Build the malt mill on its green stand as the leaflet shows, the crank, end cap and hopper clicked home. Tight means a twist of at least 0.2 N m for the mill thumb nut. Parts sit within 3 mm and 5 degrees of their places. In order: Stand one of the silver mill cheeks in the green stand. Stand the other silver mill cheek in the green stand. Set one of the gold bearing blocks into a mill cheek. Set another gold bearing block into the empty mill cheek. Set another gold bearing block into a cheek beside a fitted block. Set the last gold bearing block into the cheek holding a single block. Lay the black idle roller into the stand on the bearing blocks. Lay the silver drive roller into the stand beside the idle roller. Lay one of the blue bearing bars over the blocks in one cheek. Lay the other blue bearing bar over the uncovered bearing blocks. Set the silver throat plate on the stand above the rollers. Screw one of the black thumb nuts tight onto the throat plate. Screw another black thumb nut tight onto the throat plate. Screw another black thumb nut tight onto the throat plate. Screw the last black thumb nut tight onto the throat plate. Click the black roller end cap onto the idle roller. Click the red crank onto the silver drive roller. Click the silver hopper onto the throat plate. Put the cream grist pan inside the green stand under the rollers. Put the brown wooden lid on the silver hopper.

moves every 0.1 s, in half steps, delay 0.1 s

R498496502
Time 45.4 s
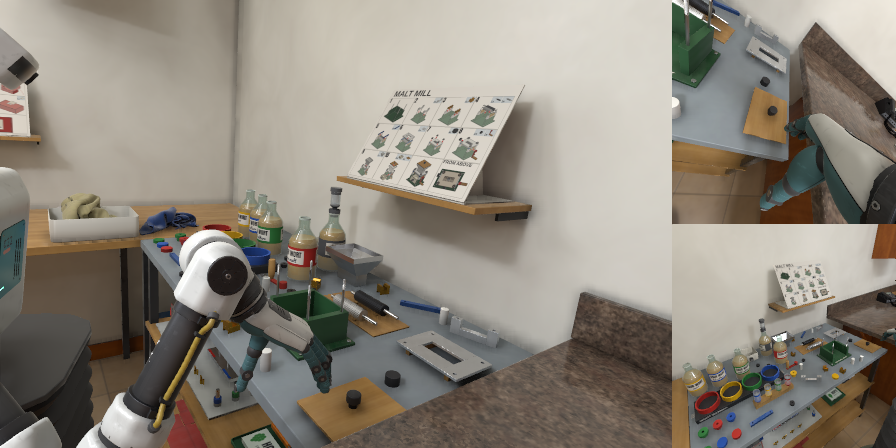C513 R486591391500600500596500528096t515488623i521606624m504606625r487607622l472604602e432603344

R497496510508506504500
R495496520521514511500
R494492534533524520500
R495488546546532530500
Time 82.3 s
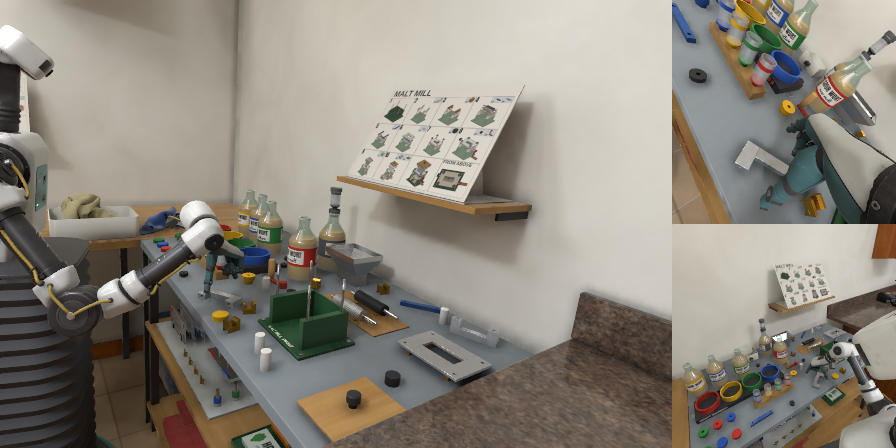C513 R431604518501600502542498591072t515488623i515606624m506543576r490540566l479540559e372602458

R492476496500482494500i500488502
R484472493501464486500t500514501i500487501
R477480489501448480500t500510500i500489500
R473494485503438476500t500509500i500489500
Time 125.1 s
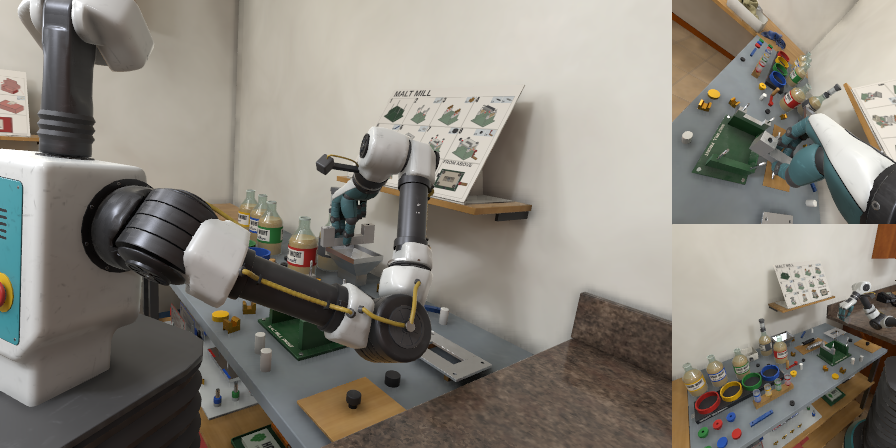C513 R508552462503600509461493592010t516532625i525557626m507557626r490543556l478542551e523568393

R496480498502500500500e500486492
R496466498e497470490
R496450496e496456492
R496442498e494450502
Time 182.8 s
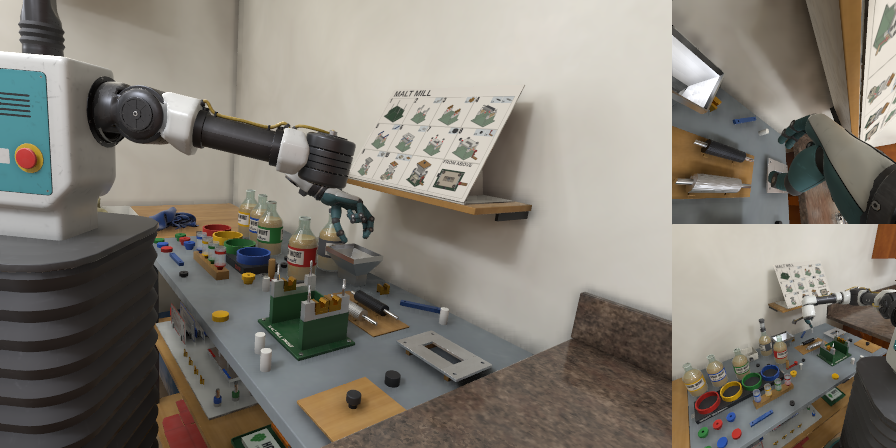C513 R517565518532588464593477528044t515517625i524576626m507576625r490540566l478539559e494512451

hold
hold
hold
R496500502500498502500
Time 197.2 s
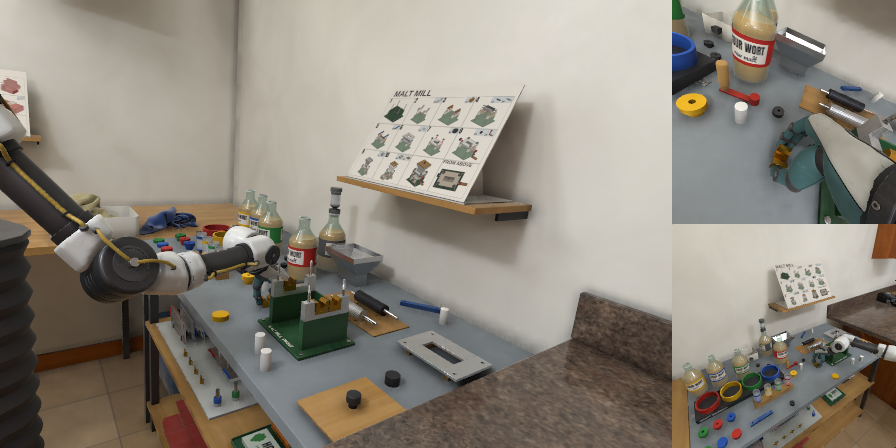C513 R463612512483595525583501555027t515525624i524567625m506567625r490543556l478542550e414561415

hold
hold
hold
hold
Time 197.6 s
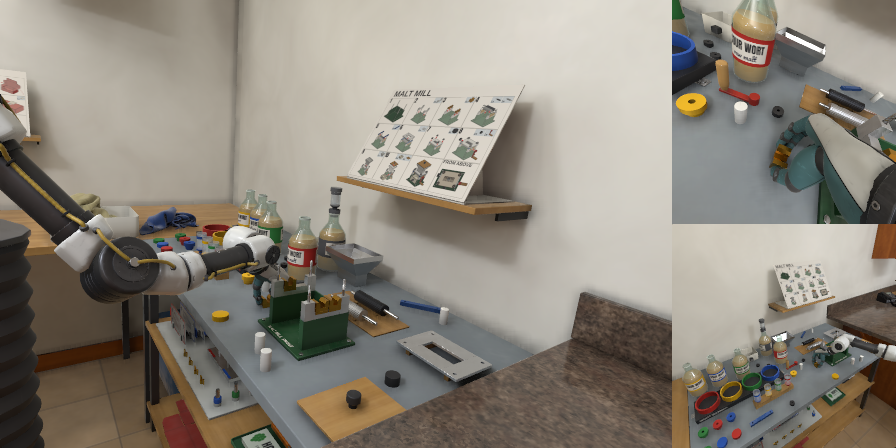C513 R463612512483595525583501555029t515524625i524568626m506568625r490543556l478542550e414561415

hold
Rt500511498i499494499m500495499
Rt500502500i500499500m500499500
Rt500498500i500502500m500502500
R498492500t500496500i500504500m500504500
R502472494t500493500i500508500m500507500r500499501l500499501
R501450490502500502500t500499500i500502500m500502500r500499502
R484442501507498512500t500500499i500501500m500501500r500499504l501498505
R457446518513498523500t500502500r500499503l501499504
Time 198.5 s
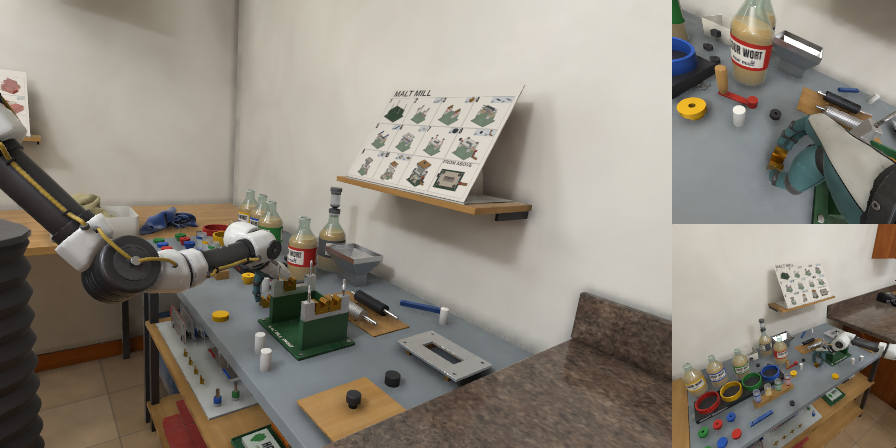C513 R463607511483595525583501555039t515519625i524574626m506574625r490542557l478541551e415560413

R428446540522496539500t500501500r500499507l500500504
R409442553529494551500r500499505l500499504
R401434555531492556500r500499505l500499504
R401426550529492558500r500500502l501499503
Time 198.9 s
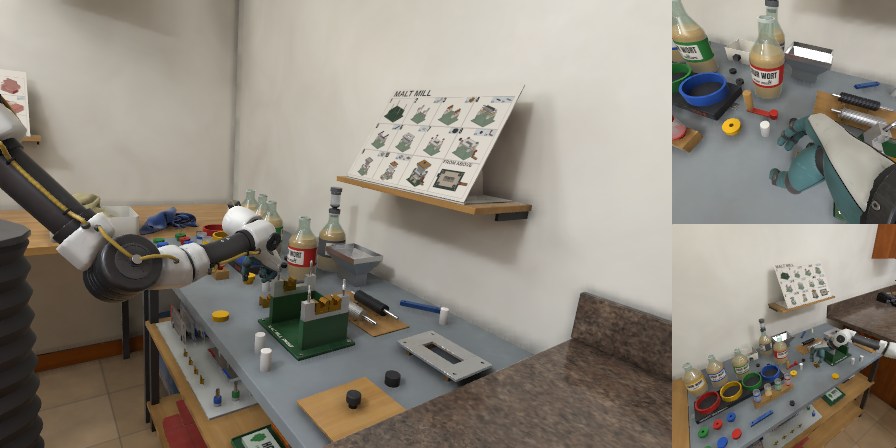C513 R448595519457582538580515559036t515521625i524572625m506573625r490540564l478540557e415561415

R404414543531490560500
R410406537531490560500
R420398530531488560500
R425390522531486560500
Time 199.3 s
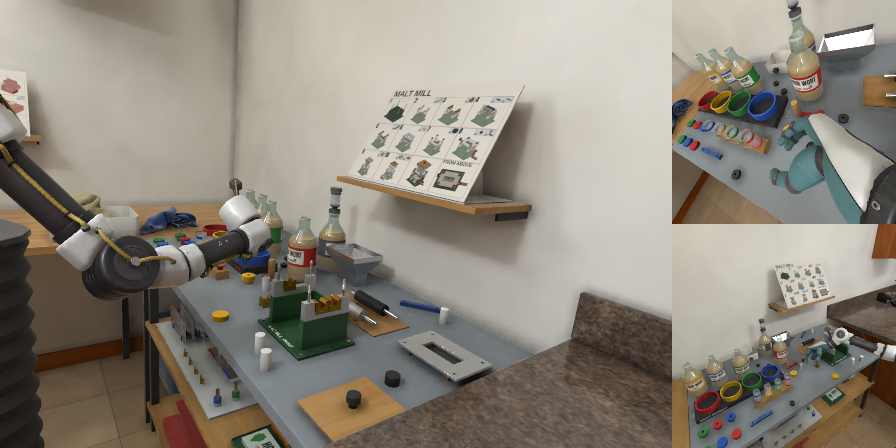C513 R429577528428549548566531568036t515521625i524572625m506573625r490540566l479539559e412562419

R433386514531484562500
R440380505531482562500
R452376497534480564500
R461372488534478564500
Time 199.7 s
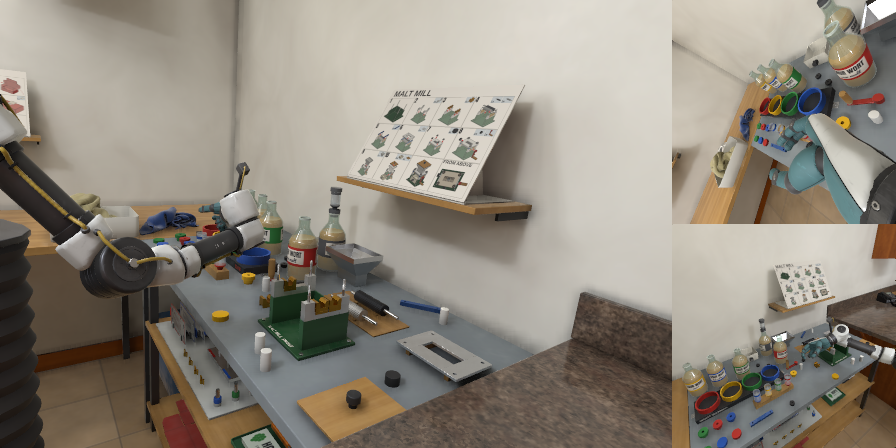C513 R416553531411504545543538582036t515521625i524572625m506573625r490540566l479539559e409564423

R475376477534476564500
R484376469536474564500
R500382462536474564500
R510388455536474564500
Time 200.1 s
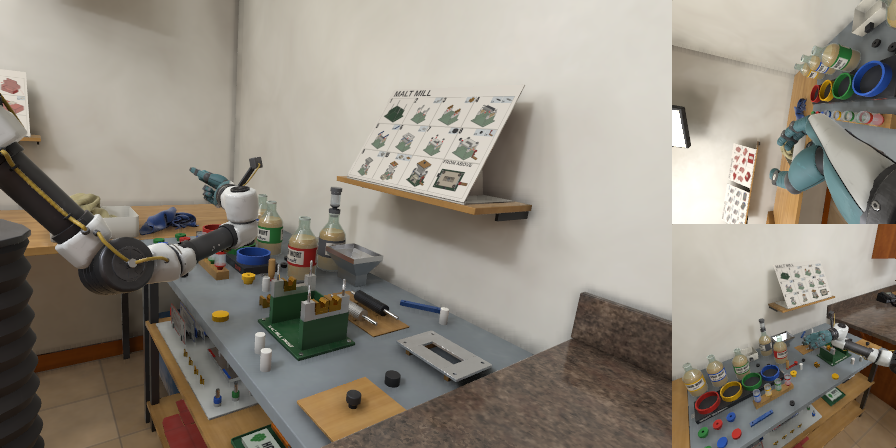C513 R412531527412463529518532593036t515521625i524572625m506573625r490540566l479539559e406564427

R523398449538472564500
R533410444537470562500
R545422439539470560500
R553434439539470558500
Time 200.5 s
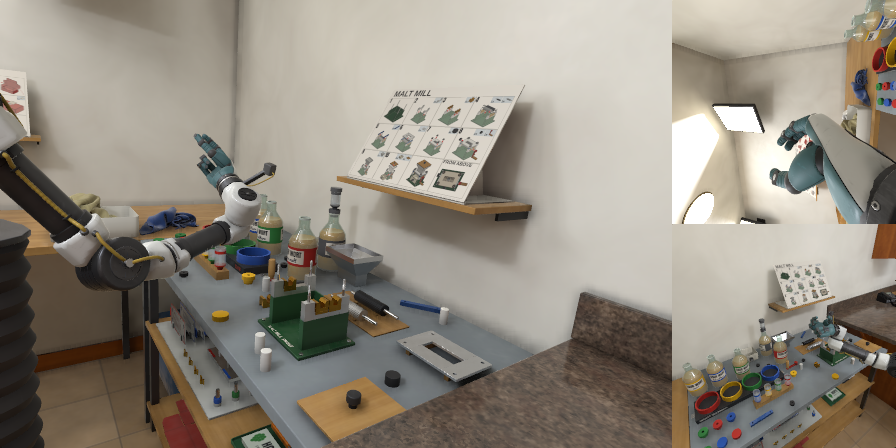C513 R419507514437422496487506599036t515521625i524572625m506573625r490540566l479539559e402565433

R561448437541470560500
R567462438541470560500
R571480440541470558500
R575494444543470558500
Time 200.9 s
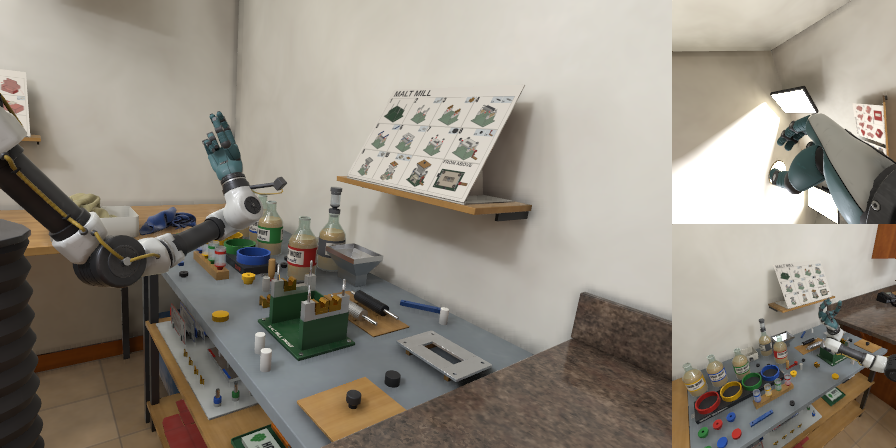C513 R433497501476410464472471591036t515521625i524572625m506573625r490540566l479539559e398566438

R577512450543470556500
R576526456545470556500
R574542462545470558500
R570554470545470558500
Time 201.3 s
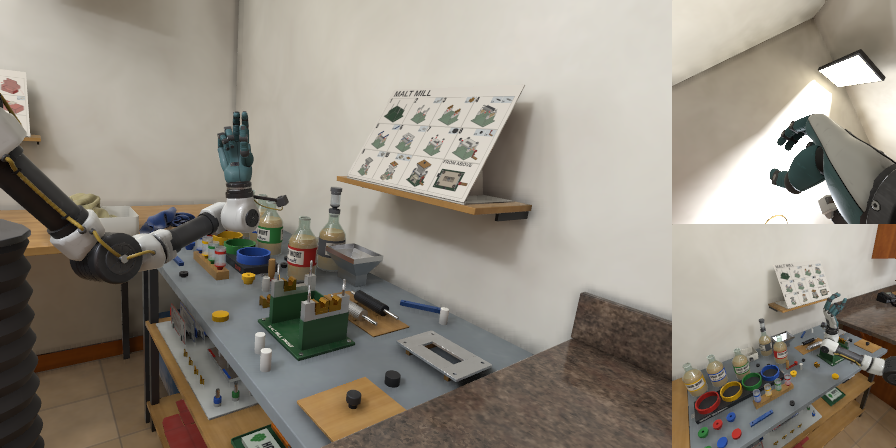C513 R450501490518424438473436572036t515521625i524572625m506573625r490540566l479539559e393565442

R563568479547472556500
R557580489547474556500
R548592499547474558500
R539600510547474558500
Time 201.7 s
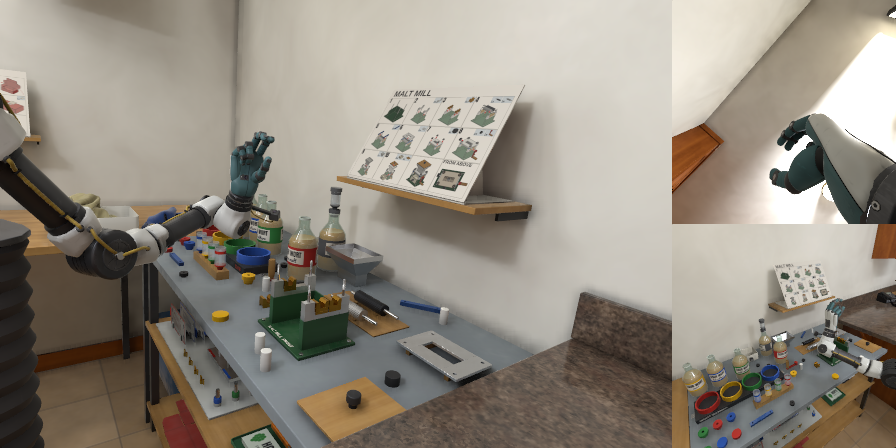C513 R463515486550454426489413547036t515521625i524572625m506573625r490540566l479539559e390565446

R523608521547476558500
R512612531545478558500
R496614540545480558500
R485614549545480558500
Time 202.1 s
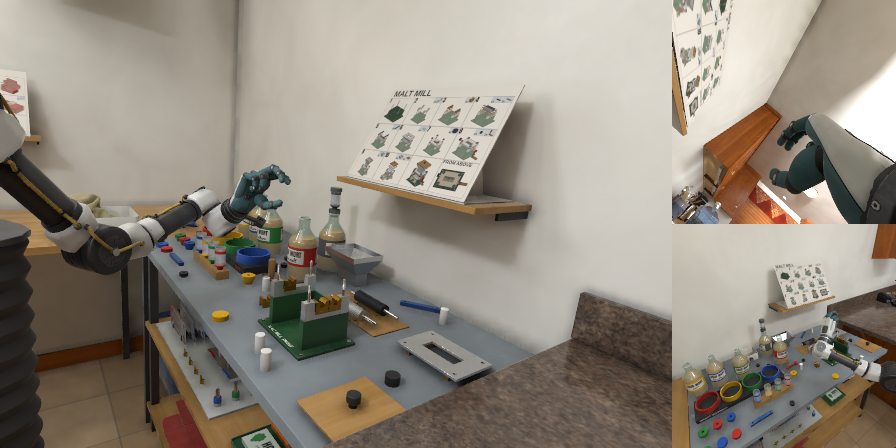C513 R471541491572507431524404515036t515521625i524572625m506573625r490540566l479539559e384563451

R469608556543480556500
R459602560541482554500
R445594565539482554500
R436586568535484554500
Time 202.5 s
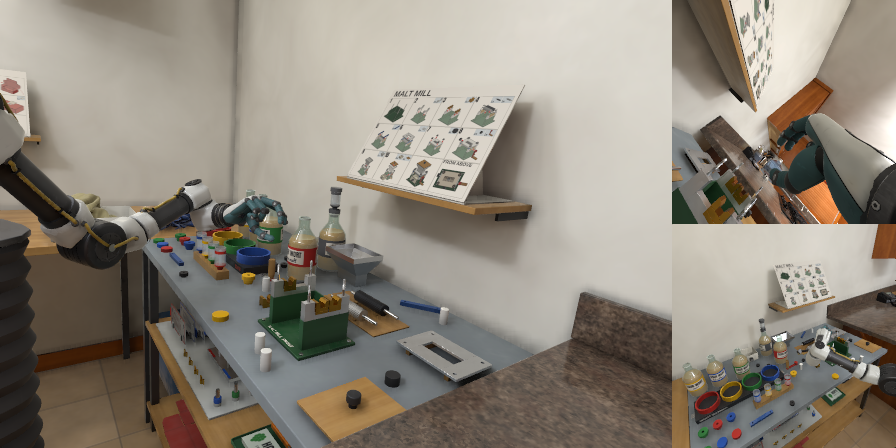C513 R465565503568552448557418494036t515521625i524572625m506573625r490540566l479539559e380562455

R424578570535484552500
R418570569533486552500
R408562569531486552500
R404550567529486551500
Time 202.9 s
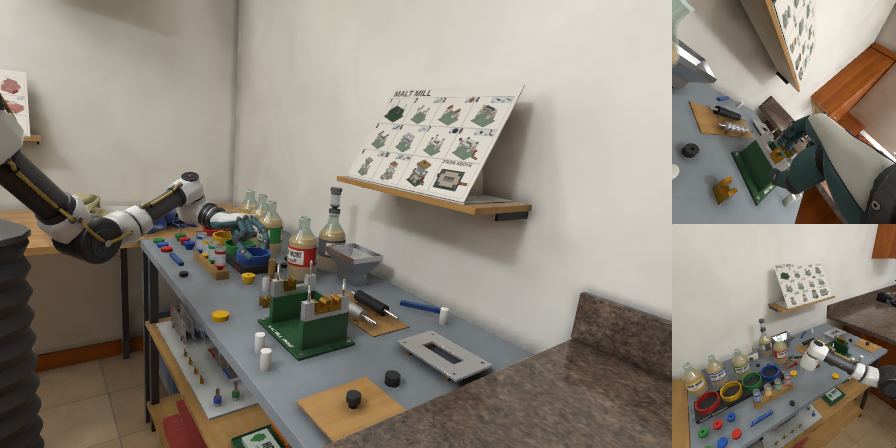C513 R449582517548582470583446485036t515521625i524572625m506573625r490540566l479539559e376561458

R403538563527486547500
R409528555522488541500
R424518544518490533500
R444510531511494525500
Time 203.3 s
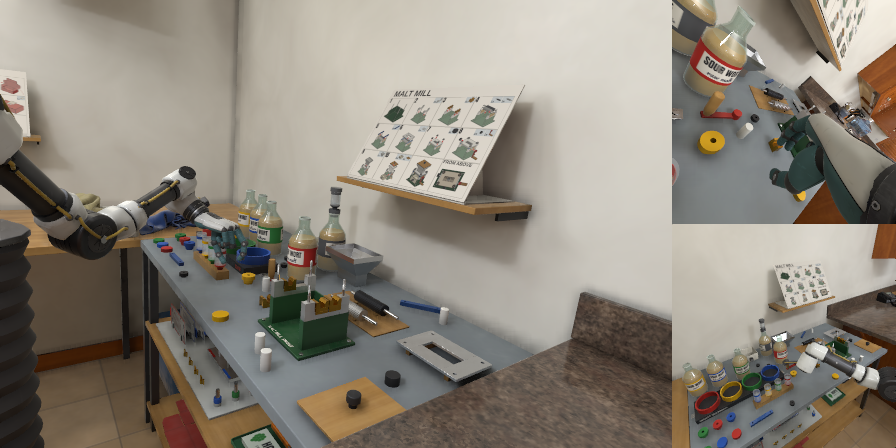C513 R432590529526596486595472486036t515521625i524572625m506573625r490540566l479539559e373560460

R469502516507496514500
hold
hold
hold
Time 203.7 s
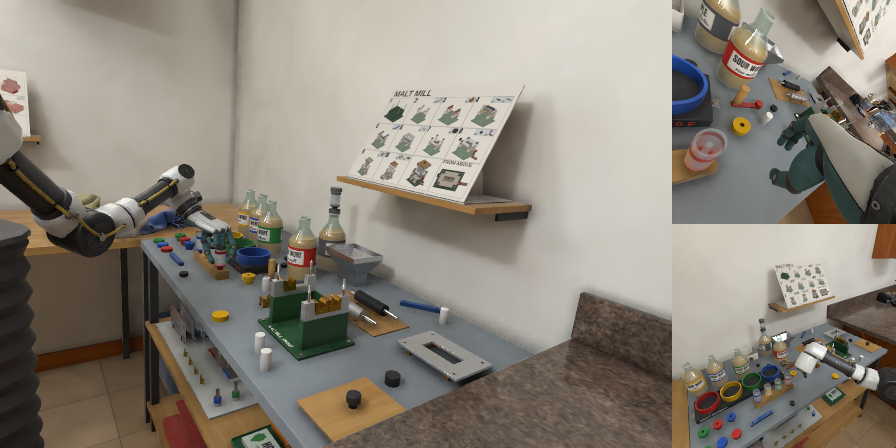C513 R425592534515599493598484488036t515521625i524572625m506573625r490540566l479539559e372559461

R498498498
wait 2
R498498498
hold
R498498500
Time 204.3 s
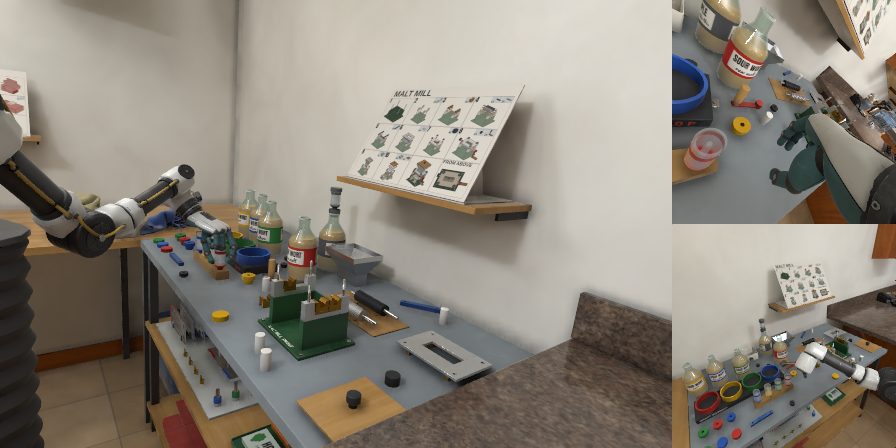C513 R425593534515599493598484488036t515521625i524572625m506573625r490540566l479539559e372559461

hold
hold
hold
B503503494
B507509484
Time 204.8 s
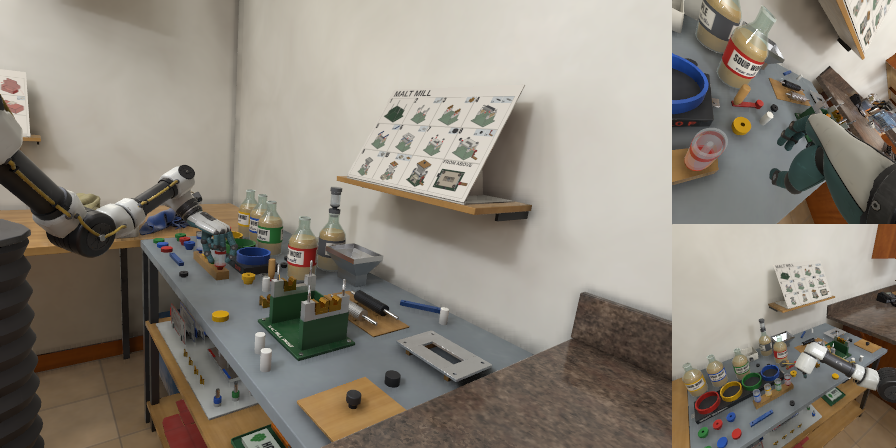C513 R425593534515599493598484488036t515521625i524572625m506573625r490540566l479539559e372559461

B513516473
B519522462
B524528452
R498500504 B528533443
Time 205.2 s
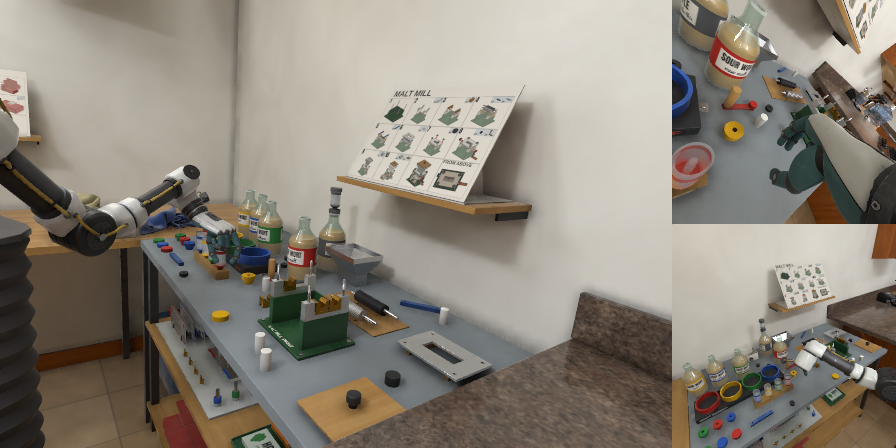C513 R431592532515599492596484479036t515521625i524572625m506573625r490540566l479539559e371559466

B532537436
B536540429
B539543424
B540544422
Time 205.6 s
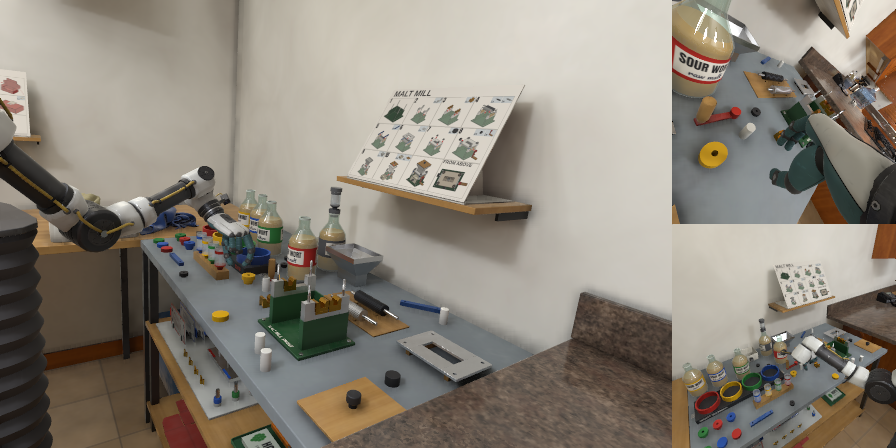C513 R442592528513599489590484460036t515521625i524572625m506573625r490540566l479539559e371559475

B540545420
B539544421
B539543423
B537541427
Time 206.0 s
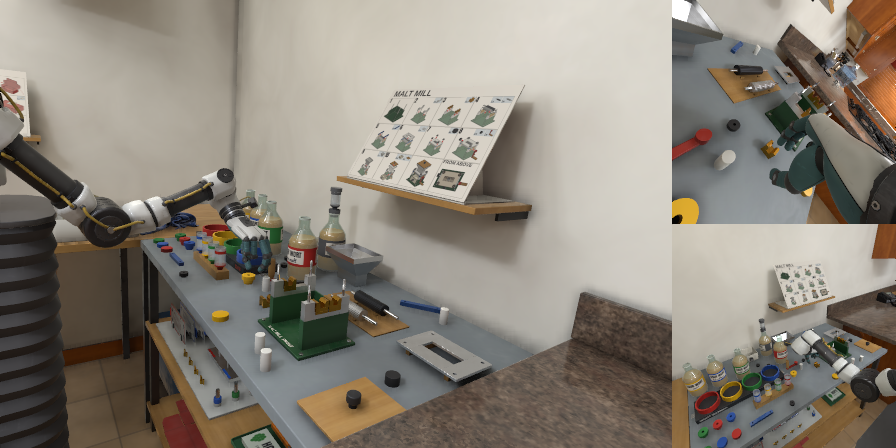C513 R455593520510599486578484440036t515521625i524572625m506573625r490540566l479539559e374559485

B534538432
B530534440
B526530448
B521524458
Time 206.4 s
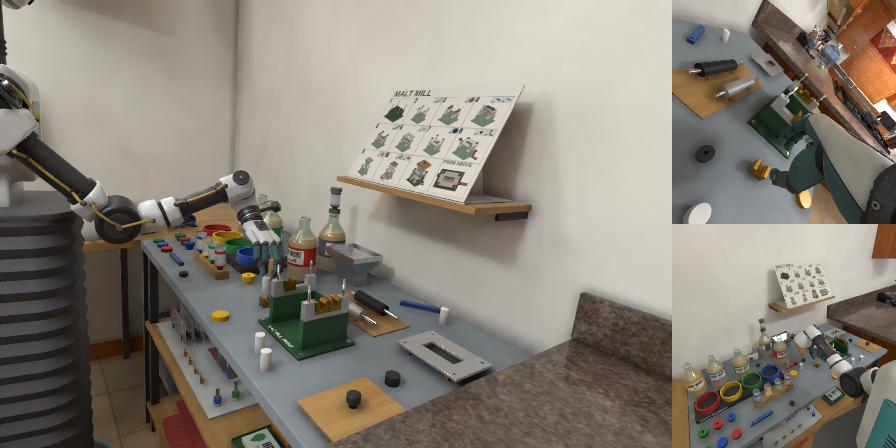C513 R464593512507599484565484426036t515521625i524572625m506573625r490540566l479539559e377559492

B516518467
B510512479
B505506490
hold
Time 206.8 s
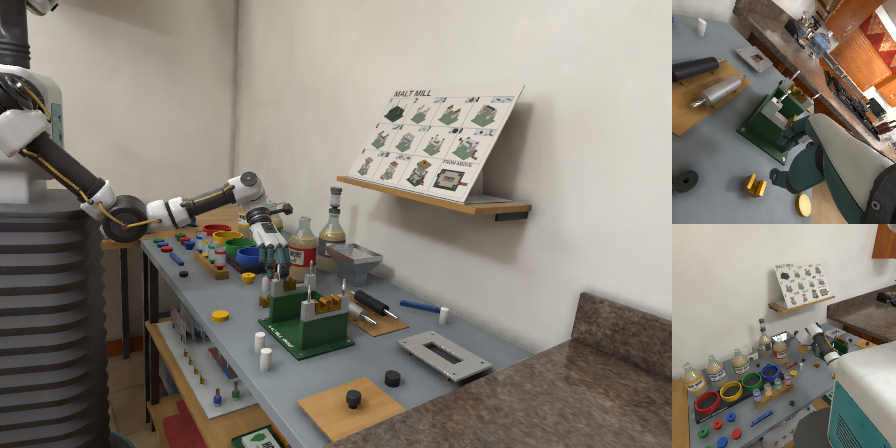C513 R468593507505599484559484421036t515521625i524572625m506573625r490540566l479539559e378559494

hold
hold
hold
hold
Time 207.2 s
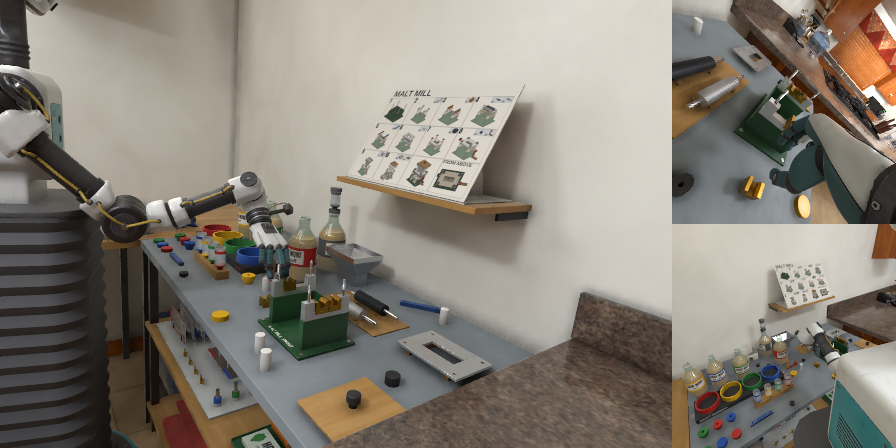C513 R468593506505599484559484421036t515521625i524572625m506573625r490540566l479539559e379559494

hold
hold
hold
R485516511510502503500
